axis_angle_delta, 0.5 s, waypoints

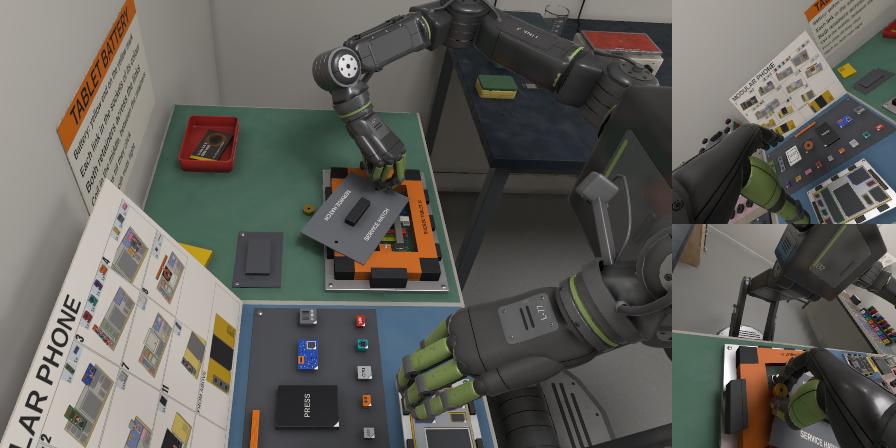R 424 -212 45, 0 1 -100, -80 60 0, 15, tips 17 32 123, 23 64 125, 6 61 123, -10 41 59, -21 41 54. L 409 296 248, 0 0 -100, -100 0 0, 96, tips 15 12 123, 21 -106 124, 4 -106 125, -13 -107 122, -28 -104 102. Base. Camera 575 534 710, -7 -68 -73, -100 3 7

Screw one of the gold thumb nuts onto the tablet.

right position: -0.1 -0.1 -0.3; rotation: -0.01 0.00 1.00 61.5; gripper: 2.2; thumb: -0.2 -0.4 0.1; index: 0.1 0.2 0.1; middle: 0.0 0.5 0.3; ring: 0.0 0.0 0.3; little: 0.0 -0.1 0.2
left position: 0.0 0.0 0.0
base: 0.0 0.0 0.0
